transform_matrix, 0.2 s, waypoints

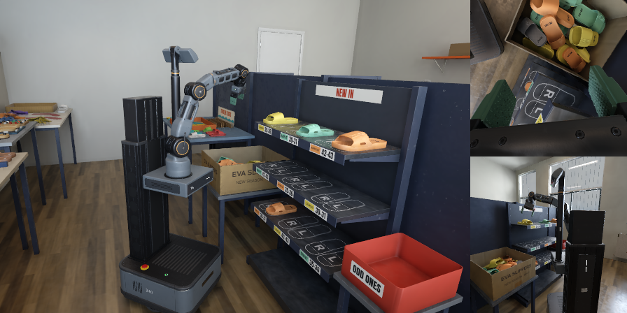R 213 443 1191, -24 29 -93, 8 96 28, 94. Base. Camera 999 -1357 1375, -39 88 -27, 91 41 3
matrix: -0.969 0.078 -0.236 0.213 0.008 0.958 0.286 0.443 0.248 0.276 -0.929 1.191; gripper: 0.094
base: 0.000 0.000 0.000

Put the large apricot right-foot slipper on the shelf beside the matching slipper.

matrix: -0.969 0.078 -0.236 0.213 0.007 0.958 0.287 0.443 0.249 0.276 -0.928 1.192
base: -0.038 -0.001 0.056
